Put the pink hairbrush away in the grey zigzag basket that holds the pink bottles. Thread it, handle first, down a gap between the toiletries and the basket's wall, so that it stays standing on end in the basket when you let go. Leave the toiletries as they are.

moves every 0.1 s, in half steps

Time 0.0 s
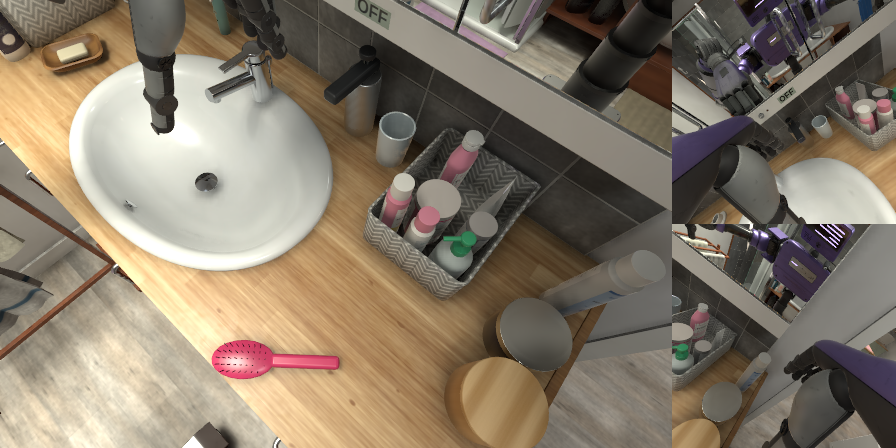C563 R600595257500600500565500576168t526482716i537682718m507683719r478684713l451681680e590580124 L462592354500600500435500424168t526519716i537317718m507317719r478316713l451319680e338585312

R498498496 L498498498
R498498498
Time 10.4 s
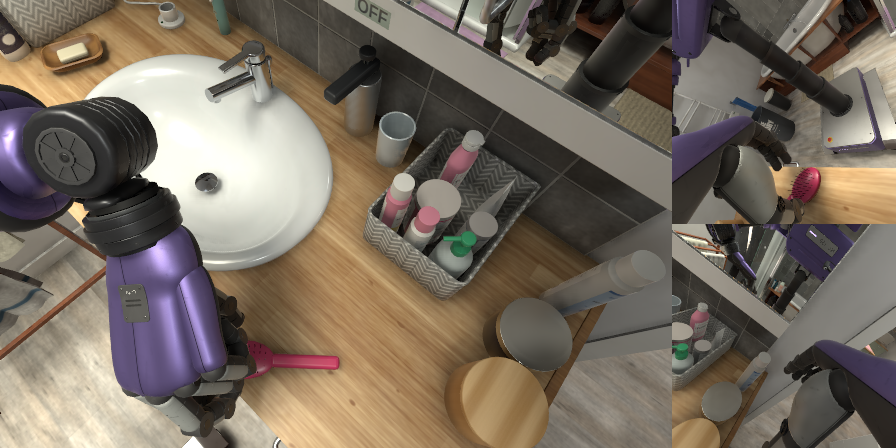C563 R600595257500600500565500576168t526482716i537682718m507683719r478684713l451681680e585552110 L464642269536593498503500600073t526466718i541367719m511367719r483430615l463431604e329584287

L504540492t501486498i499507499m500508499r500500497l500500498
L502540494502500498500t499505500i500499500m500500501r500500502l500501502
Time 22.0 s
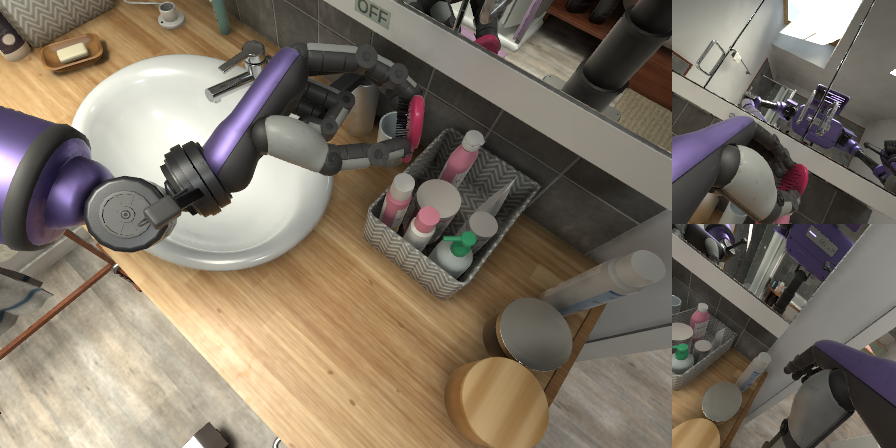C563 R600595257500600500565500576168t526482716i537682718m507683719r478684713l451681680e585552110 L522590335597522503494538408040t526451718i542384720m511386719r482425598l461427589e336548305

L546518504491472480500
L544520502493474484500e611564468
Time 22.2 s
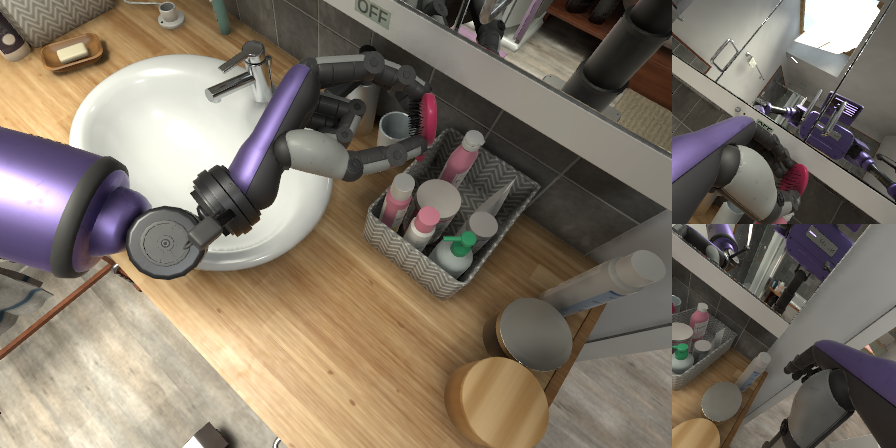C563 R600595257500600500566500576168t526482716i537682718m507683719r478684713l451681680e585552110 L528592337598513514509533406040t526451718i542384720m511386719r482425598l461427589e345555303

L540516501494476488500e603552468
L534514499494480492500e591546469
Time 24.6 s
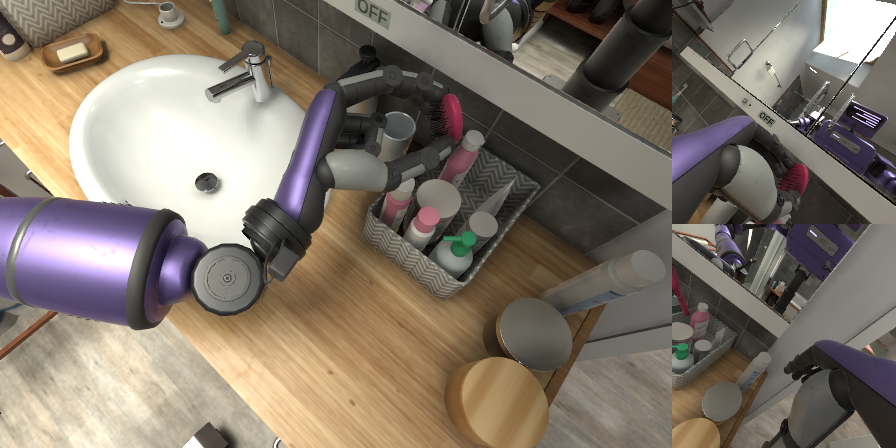C563 R600595257500600500565500576168t526482716i537682718m507683719r478684713l451681680e585552110 L536595339596508527524529407040t526451718i542384720m511386719r482425598l461427589e356583287

Le516556453
Le520556451
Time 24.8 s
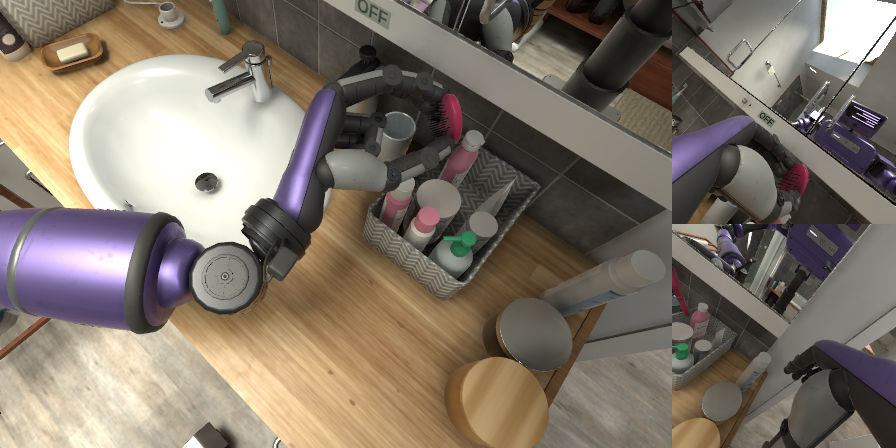C563 R600595257500600500565500576168t526482716i537682718m507683719r478684713l451681680e585552110 L536595339596508527524529407040t526451718i542384720m511386719r482425598l461427589e355589282

Le522554451
Le524554449
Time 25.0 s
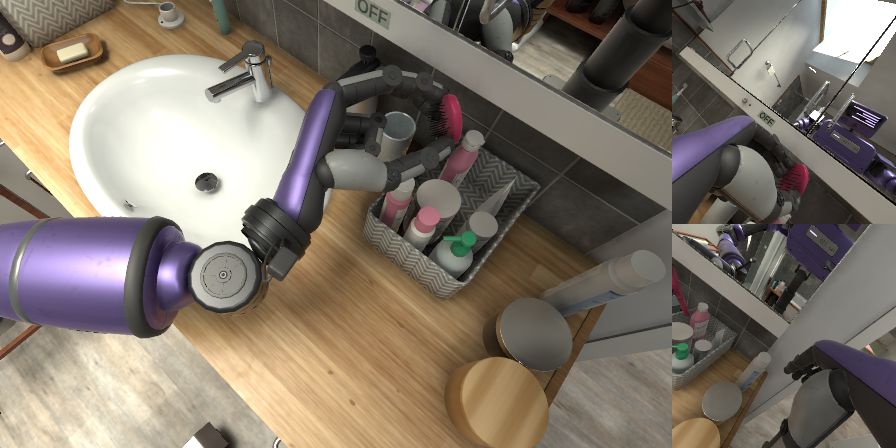C563 R600595257500600500565500576168t526482716i537682718m507683719r478684713l451681680e585552110 L536595339596508527524529407040t526451718i542384720m511386719r482425598l461427589e354594278

Le528552445
Le530548443
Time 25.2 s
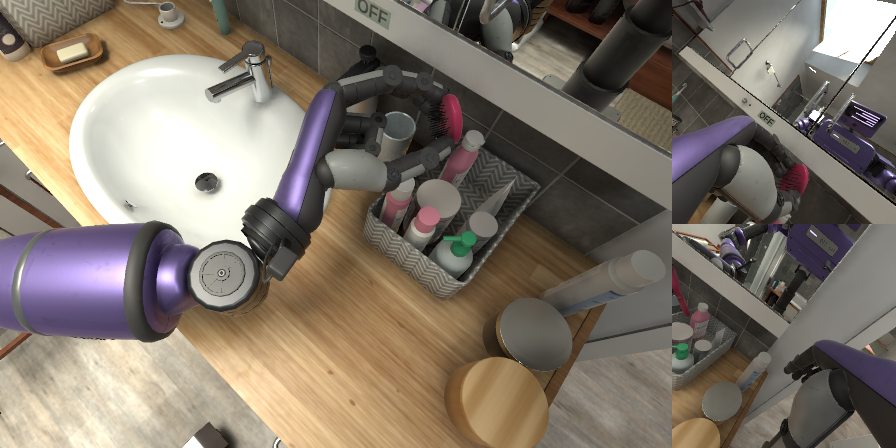C563 R600595257500600500565500576168t526482716i537682718m507683719r478684713l451681680e585552110 L536595339596508527524529407040t526451718i542384720m511386719r482425598l461427589e354600273

Le532546443
Le534544441
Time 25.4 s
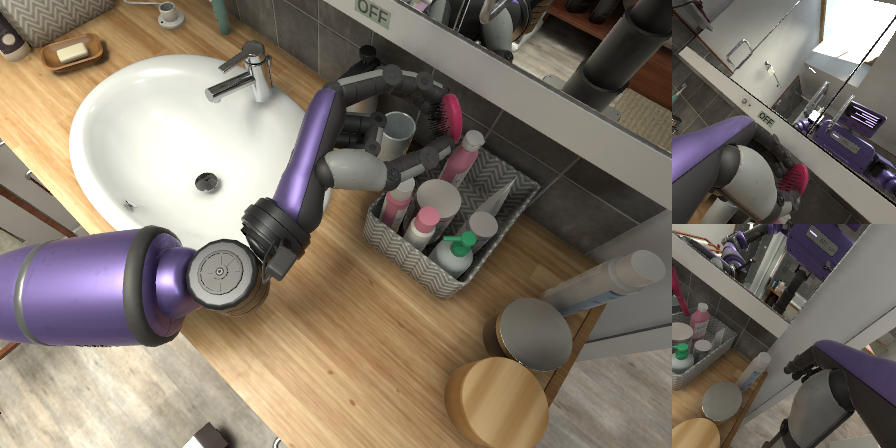C563 R600595257500600500565500576168t526482716i537682718m507683719r478684713l451681680e585552110 L536595339596508527524529407040t526451718i542384720m511386719r482425598l461427589e355604267

Le538544439
Le540540439
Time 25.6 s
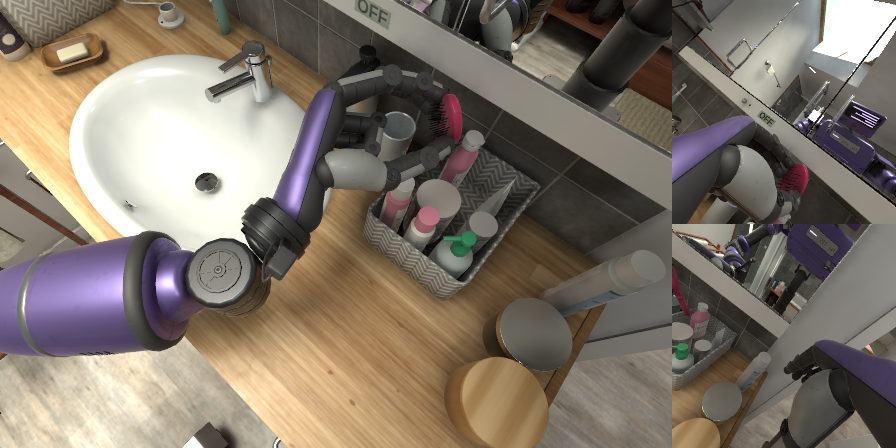C563 R600595257500600500565500576168t526482716i537682718m507683719r478684713l451681680e585552110 L536595339596508527523529407040t526451718i542384720m511386719r482425598l461427589e356609261

Le542536440
Le546534438
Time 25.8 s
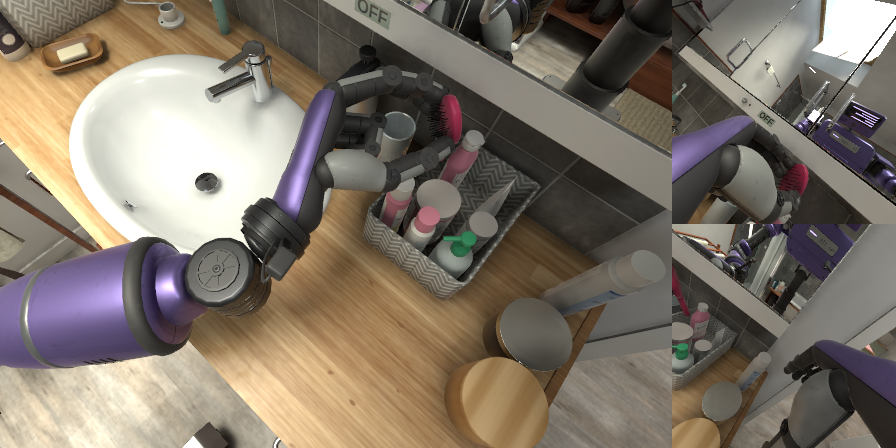C563 R600595257500600500565500576168t526482716i537682718m507683719r478684713l451681680e585552110 L536595339596508527523529407040t526451718i542384720m511386719r482425598l461427589e357613255

Le548530440
hold
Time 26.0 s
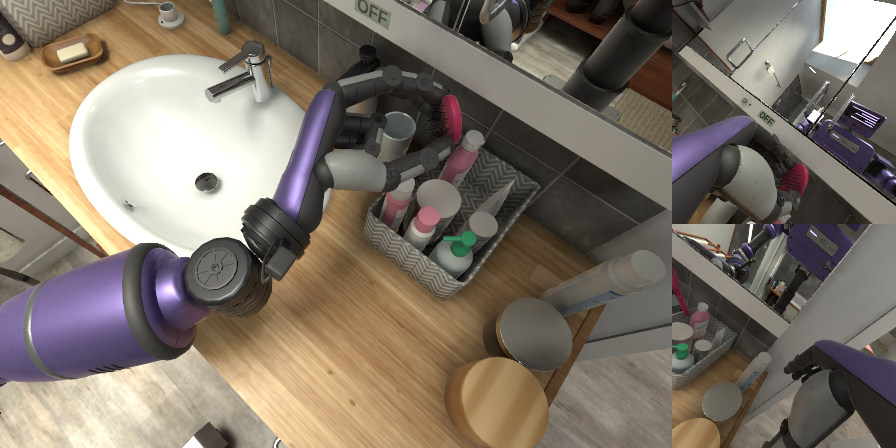C563 R600595257500600500565500576168t526482716i537682718m507683719r478684713l451681680e585552110 L536595339596508527523529407040t526451718i542384720m511386719r482425598l461427589e359617249

L496498498
L496496500500496496500
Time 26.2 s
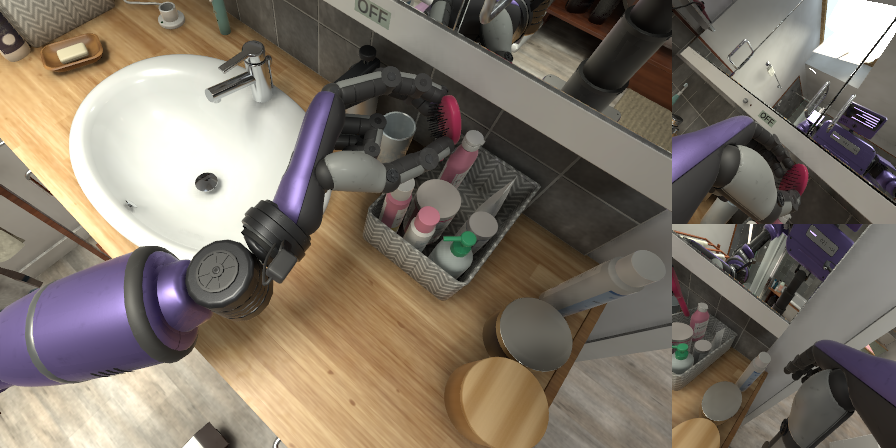C563 R600595257500600500565500576168t526482716i537682718m507683719r478684713l451681680e585552110 L535595339596507528525529407040t526451718i542384720m511386719r482425598l461427589e360618248

hold
hold
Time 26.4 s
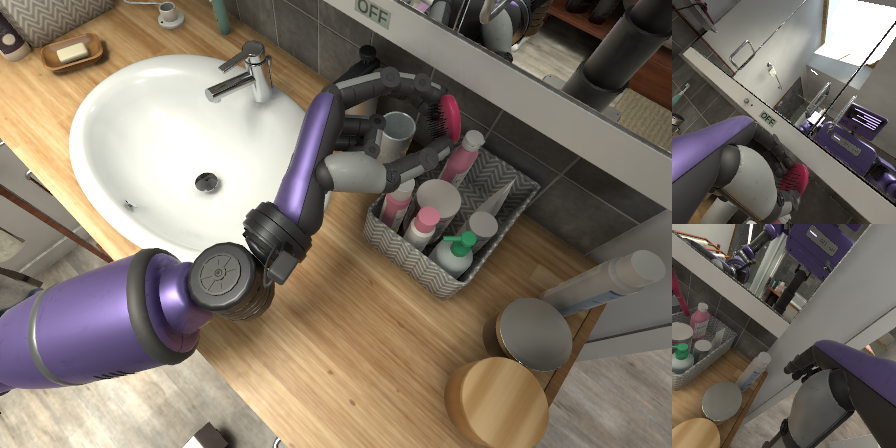C563 R600595257500600500565500576168t526482716i537682718m507683719r478684713l451681680e585552110 L535595339596507528525528408040t526451718i542384720m511386719r482425598l461427589e361618247

L498502504500502500500
L498510510500506500500
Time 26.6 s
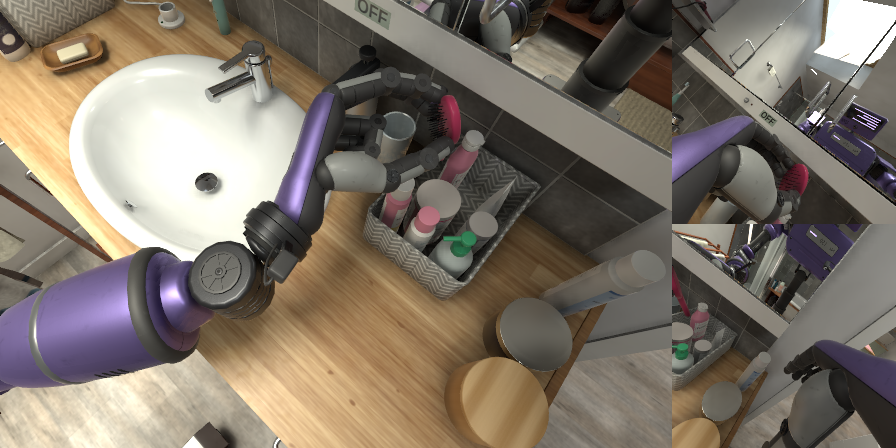C563 R600595257500600500565500576168t526482716i537682718m507683719r478684713l451681680e585552110 L535596339596507528525528407040t526451718i542384720m511386719r482425598l461427589e360618247

L495516516498508500500
L495520518496510502500
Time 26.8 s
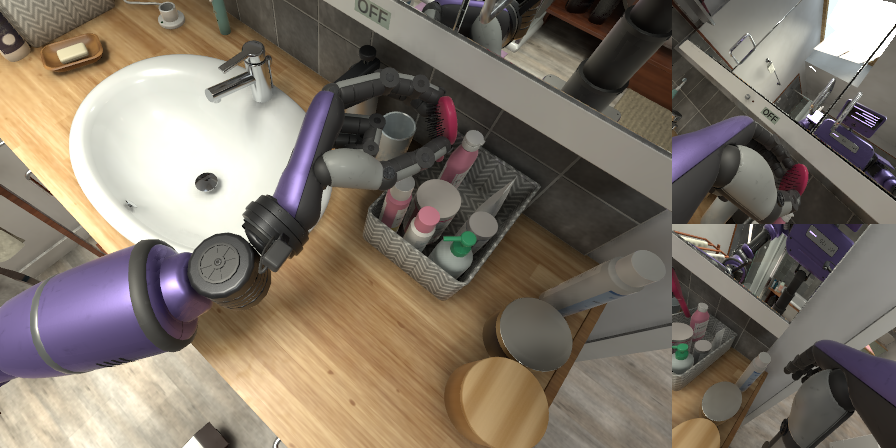C563 R600595257500600500565500576168t526482716i537682718m507683719r478684713l451681680e585552110 L535599341597507524521527406040t526451718i542384720m511386719r482425598l461427589e359617249

L499522518494510506500
L503524522492508508500
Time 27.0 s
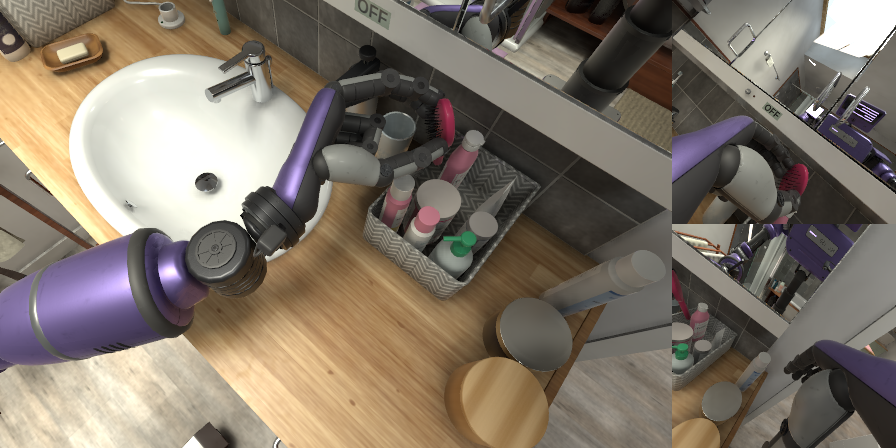C563 R600595257500600500565500576168t526482716i537682718m507683719r478684713l451681680e585552110 L536602343598509520517525405040t526451718i542384720m511386719r482425598l461427589e358616251

L507524524488506508500
L511522524486504509500
